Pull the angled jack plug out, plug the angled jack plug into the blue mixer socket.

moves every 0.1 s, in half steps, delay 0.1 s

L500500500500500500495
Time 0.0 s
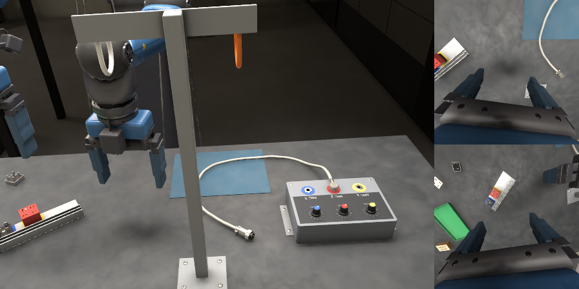C534 R410582371500600500598500482094e390525449 L456607381500600500598500482094e470552459

L512500510497498500500
L533500526496494499488
L555502534494490500500
L575502532492486501494
L589504525492486501500
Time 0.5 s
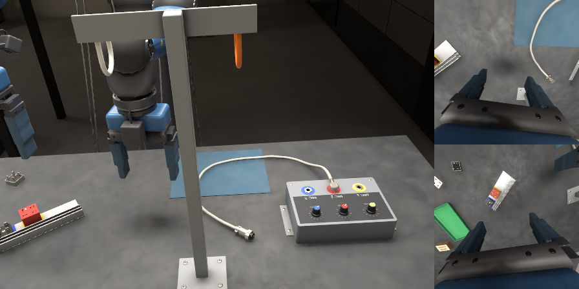C534 R410582371500600500598500482094e390525448 L467607387500600495599499489076e474556469

L594504516493486499493
L594502509491486498500
R500500500 L593502505491486498493
L592504502491486498500
L594502501490486499493
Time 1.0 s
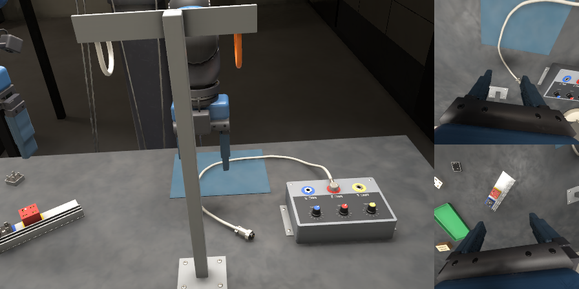C534 R410582371500600500598500482094e390525449 L493608390502599487600499503062e481559476

L595502499490484499500
L595502496491484498493
L595504494491486498500
L593504492491486498493
L593504492493486499500
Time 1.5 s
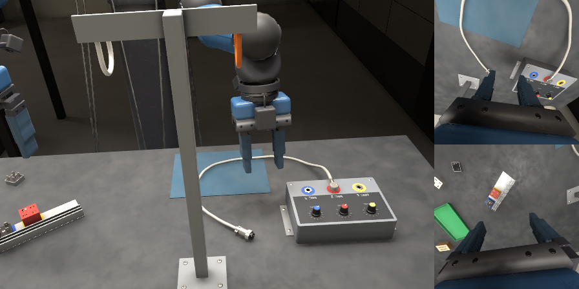C534 R410582371500600500598500482094e390525449 L519609389504598479599499517041e487558475

L594504491490486499500
L594506491493488499500
L591510491
L577512492498498499500
L555514494
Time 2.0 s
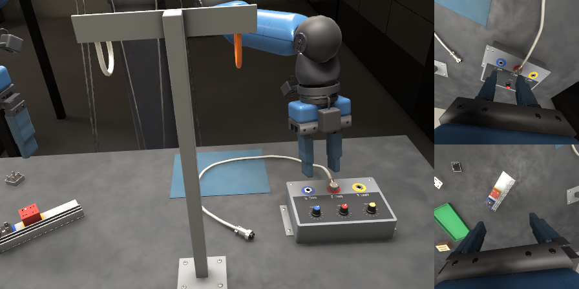C534 R410582371500600500598500482094e390525449 L544612386506597475597500525041e497554469

L529510496
hold
hold
hold
hold
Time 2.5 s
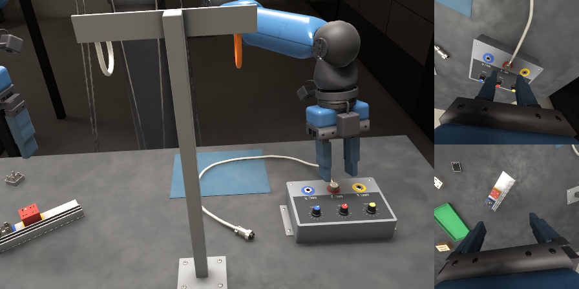C534 R410582371500600500598500482094e390525449 L547613386507597475597500525041e499553467

hold
L500514500500500500493
L500528500500500500491
L498530499
L498524499
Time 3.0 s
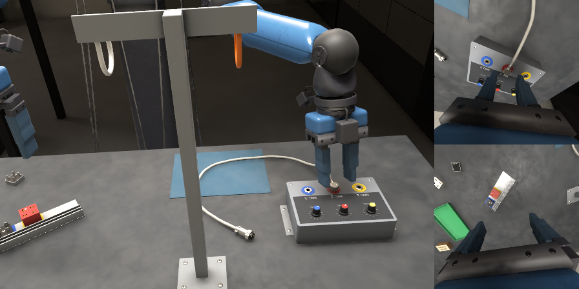C534 R410582371500600500598500482094e390525449 L547618386506597475597500525032e500553467

L500516500
L501508498
hold
hold
L499500502500500500468
hold
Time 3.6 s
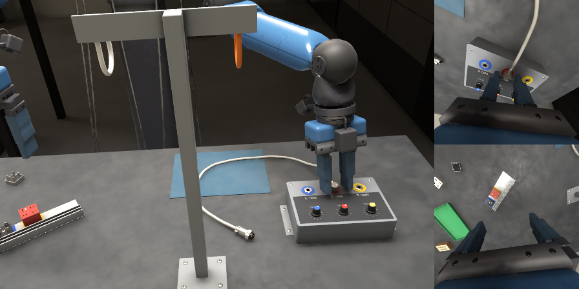C534 R410582371500600500598500482094e390525449 L547620386506597475597500525032e500552466

hold
hold
L500498500
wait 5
L500496500
hold
hold
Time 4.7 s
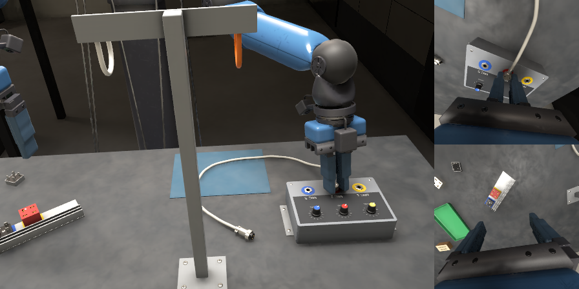C534 R410582371500600500598500482094e390525449 L547621386506597475597500525016e500552466

L500488500
L500478500
L500464500
L500454500
L499450502
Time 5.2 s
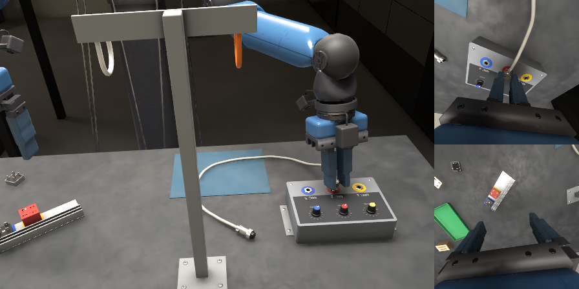C534 R410582371500600500598500482094e390525449 L548616386506597476597500525017e500553467

L496458502
L479478503
L466488500
L455498501
L453504500
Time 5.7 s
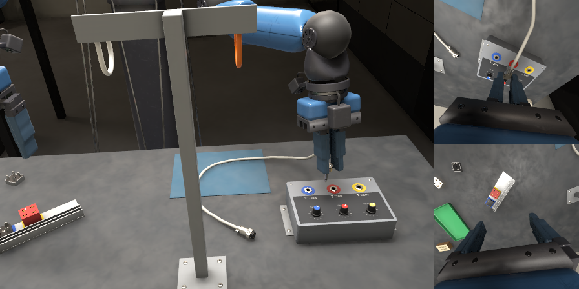C534 R410582371500600500598500482094e390525449 L541609385507597475597500525017e496554469

R499498502 L463510500
L479512500
L490508502
hold
hold
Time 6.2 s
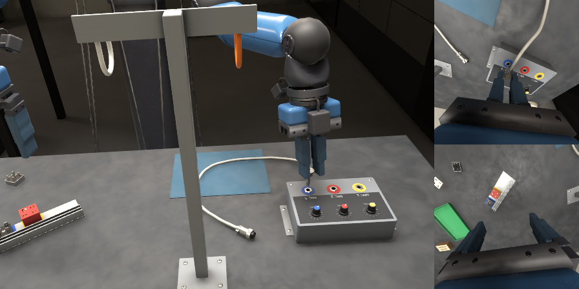C534 R410582371500600500598500482094e390525449 L535611386507597475597500525017e493555471

hold
L500504500
L500510500
L500514500
L502514501
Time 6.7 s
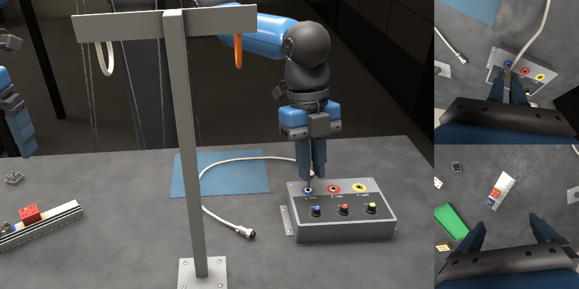C534 R410582371500600500598500482094e390525449 L535613385506597475597500525017e494555470

hold
L499502502
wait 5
L499500502
hold
hold
L499510502
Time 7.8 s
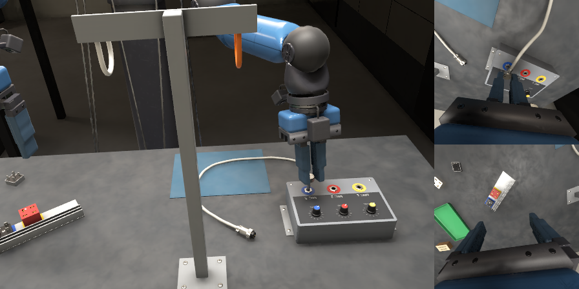C534 R410582371500600500598500482094e390525449 L535614385507597475597500525017e493555471

L499522502
L499526502
L499530502
L499532502
L499536502
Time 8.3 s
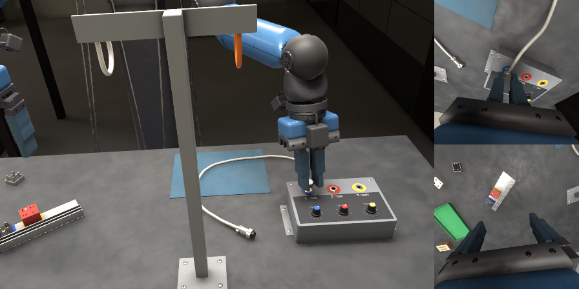C534 R409581372500600500598500482094e390525449 L535618385507596474597500525017e494555470

L499530502
hold
hold
hold
L499506502
L499500502502500501510
